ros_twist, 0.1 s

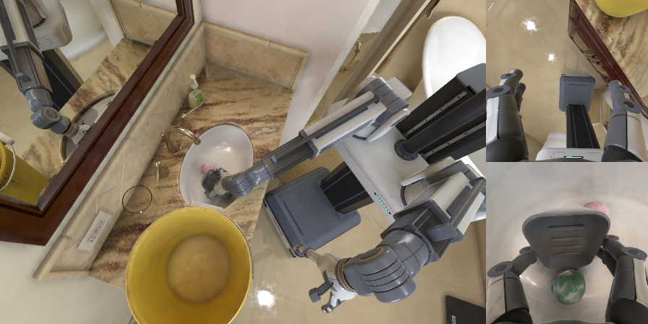R 644 -266 808, 26 -46 -85, -80 -59 8, 76, tips 0 -47 145, 12 44 147, -12 48 147. L 548 173 1109, 13 0 -99, 0 -100 0, 126, tips 0 75 145, 12 -74 147, -12 -74 147. Camera 746 45 1736, -26 -34 -90, -89 45 9

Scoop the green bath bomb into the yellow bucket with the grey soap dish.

right_twist: {linear: {x: -0.097, y: 0.028, z: -0.010}, angular: {x: 0.27, y: -0.06, z: -0.53}}
right_gripper: {position: 0.060}
right_thumb: {thumb_x: 0.000, thumb_y: 0.000, thumb_z: 0.000}
right_index: {index_x: 0.000, index_y: 0.000, index_z: 0.000}
right_middle: {middle_x: 0.000, middle_y: 0.000, middle_z: 0.000}
left_twist: {linear: {x: 0.000, y: 0.000, z: 0.000}, angular: {x: 0.00, y: 0.00, z: 0.00}}
left_gripper: {position: 0.126}
left_thumb: {thumb_x: 0.000, thumb_y: 0.000, thumb_z: 0.000}
left_index: {index_x: 0.000, index_y: 0.000, index_z: 0.000}
left_middle: {middle_x: 0.000, middle_y: 0.000, middle_z: 0.000}
